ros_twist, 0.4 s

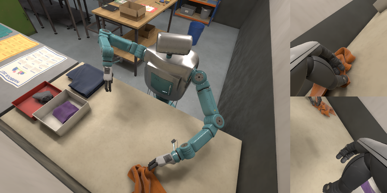R 484 -241 973, 3 2 -100, 85 53 4, 67, tips 15 6 124, 22 88 125, 4 88 126. L 715 264 822, 46 -30 -83, -69 46 -55, 11, tips 15 -34 124, 21 -60 125, 4 -60 125. Base. Camera 907 268 1684, -54 -29 -79, -55 83 7

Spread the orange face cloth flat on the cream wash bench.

right_twist: {linear: {x: 0.000, y: 0.000, z: 0.000}, angular: {x: 0.00, y: 0.00, z: 0.00}}
right_gripper: {position: 0.068}
right_thumb: {thumb_x: 0.000, thumb_y: 0.000, thumb_z: 0.000}
right_index: {index_x: 0.000, index_y: 0.000, index_z: 0.000}
right_middle: {middle_x: 0.000, middle_y: 0.000, middle_z: 0.000}
left_twist: {linear: {x: -0.048, y: -0.093, z: 0.001}, angular: {x: 0.08, y: 0.11, z: -0.05}}
left_gripper: {position: 0.021}
left_thumb: {thumb_x: 0.000, thumb_y: 0.000, thumb_z: 0.000}
left_index: {index_x: 0.000, index_y: 0.000, index_z: 0.000}
left_middle: {middle_x: 0.000, middle_y: -0.003, middle_z: 0.000}
cmd_vel: {linear: {x: 0.000, y: 0.000}, angular: {z: 0.000}}
